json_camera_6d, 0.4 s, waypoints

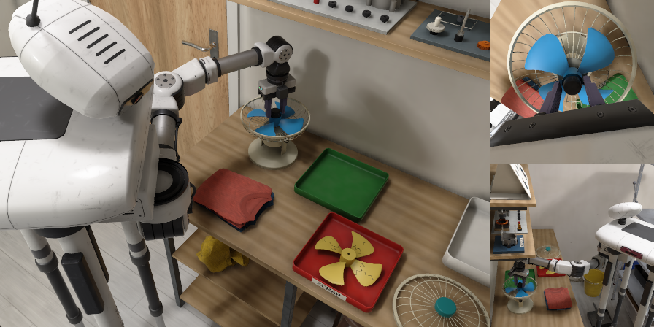R 99 -171 1457, 0 73 68, 90 -30 32, 42. Base. Camera 1059, 0 -73 -69
{"arm": {"position": [0.099, -0.171, 1.457], "rotation": [-0.445, -0.612, 0.654, 0.896, -0.305, 0.324], "gripper": 0.042}, "base": [0.000, 0.000, 0.000]}

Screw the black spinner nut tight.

{"arm": {"position": [0.099, -0.171, 1.457], "rotation": [-0.688, -0.497, 0.529, 0.726, -0.472, 0.500], "gripper": 0.042}, "base": [0.000, 0.000, 0.000]}
